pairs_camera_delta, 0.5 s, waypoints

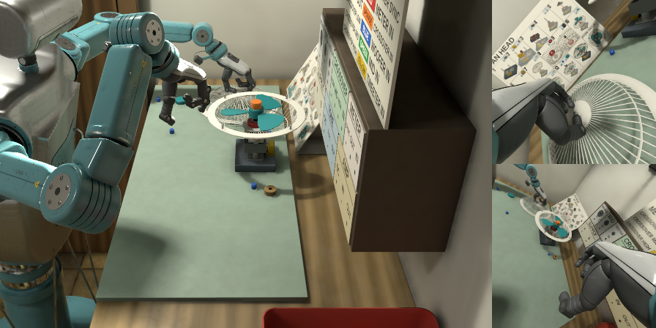R -114 -93 1108, -1 84 55, 71 -38 60, 40, tips 15 9 115, 15 84 117, 6 44 74. L -20 -226 1850, 7 84 53, -98 -3 17, 8, tips 17 -30 106, 18 -64 108, 6 -43 74. Base. Camera 1671, 1 -84 -54

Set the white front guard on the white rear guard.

R: position x=+0 y=+0 z=+0 grip=-1 thumb thumb_x=+0 thumb_y=+0 thumb_z=+0 middle middle_x=+0 middle_y=+0 middle_z=+0 | L: position x=+0 y=+3 z=+2 grip=-7 thumb thumb_x=+0 thumb_y=-5 thumb_z=+0 index index_x=+1 index_y=+6 index_z=+0 middle middle_x=+0 middle_y=+0 middle_z=+1 | base forward=+0 left=+0 turn_left=+0.0
